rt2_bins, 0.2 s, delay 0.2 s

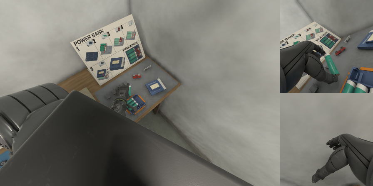R 495 -47 637, 57 77 -27, 78 -62 -13, 81, tips 13 -10 103, 18 89 104, 3 90 105, -11 90 102, -24 88 86. L 359 241 67, 49 12 -86, -77 -41 -49, 40, tips 13 -3 105, 13 -75 105, 5 -37 53, -8 -34 48, -18 -35 43. Base. Head 28 63. Camera 107 30 667, 40 21 -89, 47 -88 0

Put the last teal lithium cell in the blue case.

0 128 128 128 128 128 128 0 128 128 128 128 128 128 128 128 128 128 128 128 128 128 128 115 112 126 162 154 107 176 128 128 128 128 128 128 128 128 128 128 127 127 128 128 128 128 128 128 128 128
